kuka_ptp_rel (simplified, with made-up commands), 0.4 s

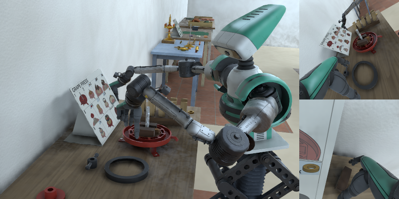R joints 82 63 -79 52 75 -45 37, 638 -582 52, 13 16 -98, 78 -63 0, 96, tips 15 -12 123, 24 105 125, 6 105 125, -10 40 66, -22 39 59. L joints 73 50 -41 92 98 -89 -38, 527 202 214, 1 0 -100, -25 97 -1, 96, tips 15 9 124, 24 -102 125, 7 -102 125, -10 -40 66, -22 -39 59. Torso joints 215. Base. Camera 565 1303 697, -8 -94 -32, -100 7 4

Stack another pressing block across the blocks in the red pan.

R: PTP_REL {A1 -2.46, A2 -1.24, A3 0.22, A4 -1.96, A5 0.53, A6 2.57, A7 -0.51}
L: GRIP(95.5)
